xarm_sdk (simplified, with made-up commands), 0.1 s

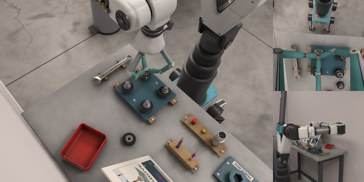R 371 -10 34, 0 0 -100, 40 92 1, 12, tips 0 -12 167, 11 7 168, -11 6 167. Camera 720 312 705, -36 -37 -86, -77 63 6
arm.set_servo_cartesian([370.5, -9.9, 33.8, 179.7, 0.2, 156.5])
arm.set_gripper_position(57)
arm.move_thumb(0.0, -11.9, 167.4)
arm.move_index(10.8, 6.6, 167.6)
arm.move_middle(-10.7, 6.0, 167.5)

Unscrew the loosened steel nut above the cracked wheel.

arm.set_servo_cartesian([370.5, -9.0, 33.8, 179.7, 0.1, 125.0])
arm.set_gripper_position(77)
arm.move_thumb(0.0, -13.4, 167.3)
arm.move_index(12.3, 7.4, 167.3)
arm.move_middle(-12.7, 8.1, 167.5)
